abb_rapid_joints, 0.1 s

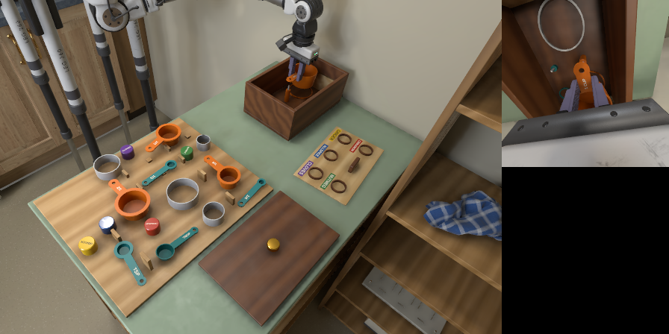R joints -66 101 91 71 80 93 89, 779 305 111, 0 0 -100, -100 8 0, 23. Torso joints 622. Base. Camera 1244 -590 770, -37 54 -76, 78 62 7
MoveAbsJ [-65.5,100.8,90.6,71.3,79.7,93.0,88.7], vmax, fine, tool0;
g_MoveTo 23.1;
Set_torso [621.9];
Set_base [0.0,0.0,0.0];

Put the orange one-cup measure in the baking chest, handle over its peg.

MoveAbsJ [-65.8,99.7,91.4,72.3,80.6,91.7,88.2], vmax, fine, tool0;
g_MoveTo 18.1;
